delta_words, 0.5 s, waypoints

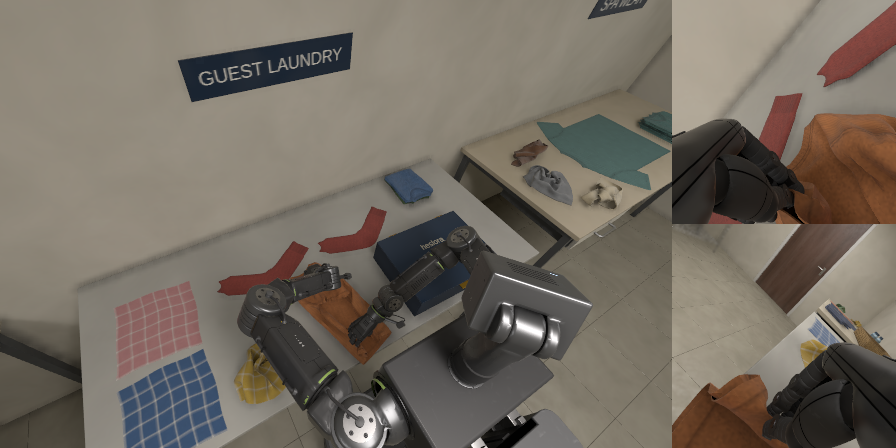R 125 1063 353, -19 97 -16, -75 -25 -61, 0, tips 13 31 105, 18 43 106, 3 43 107, -11 38 102, -23 40 91. L -24 1018 561, -7 100 -4, 45 -1 -89, 0, tips 9 -40 103, 18 -40 105, 2 -43 107, -11 -38 103, -24 -40 92. Base. Camera 1116, 4 77 64, 100 -5 0

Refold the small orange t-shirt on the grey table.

R right 13 down 16 away 12 tipnear 3 tipleft 4t507544468i497474484m502483490r500500500l500501500 L right 30 down 34 away 27 tipnear 5 ccw 6 tipleft 8t512462470i496525485m503518489r500500500 B500500500
